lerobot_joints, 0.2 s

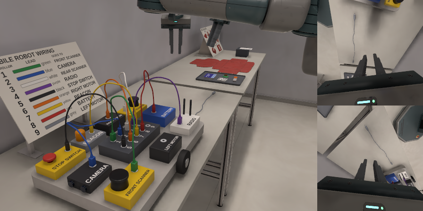R joints 87 33 -78 93 91 -82 -9, 681 -100 311, 12 31 -94, -93 37 0, 25. L joints 98 39 -94 99 92 -74 13, 678 156 309, 20 -21 -96, 73 68 0, 25. Torso joints 832. Base. Camera -218 1004 542, 71 -59 -39, -64 -77 0
{"right_j1.pos": 87.1, "right_j2.pos": 33.2, "right_j3.pos": -77.5, "right_j4.pos": 92.8, "right_j5.pos": 91.0, "right_j6.pos": -81.8, "right_j7.pos": -9.2, "right_grip.pos": 20, "left_j1.pos": 97.9, "left_j2.pos": 39.0, "left_j3.pos": -93.7, "left_j4.pos": 98.5, "left_j5.pos": 92.3, "left_j6.pos": -73.7, "left_j7.pos": 13.1, "left_grip.pos": 20, "t1.pos": 832.3, "forward.pos": 0.0, "left.pos": 0.0, "turn_left.pos": 0.0}

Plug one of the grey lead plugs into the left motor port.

{"right_j1.pos": 85.0, "right_j2.pos": 34.2, "right_j3.pos": -78.7, "right_j4.pos": 89.1, "right_j5.pos": 91.2, "right_j6.pos": -83.0, "right_j7.pos": -19.8, "right_grip.pos": 20, "left_j1.pos": 96.2, "left_j2.pos": 38.3, "left_j3.pos": -96.2, "left_j4.pos": 102.6, "left_j5.pos": 91.5, "left_j6.pos": -76.6, "left_j7.pos": 14.7, "left_grip.pos": 20, "t1.pos": 832.2, "forward.pos": 0.0, "left.pos": 0.1, "turn_left.pos": 0.0}
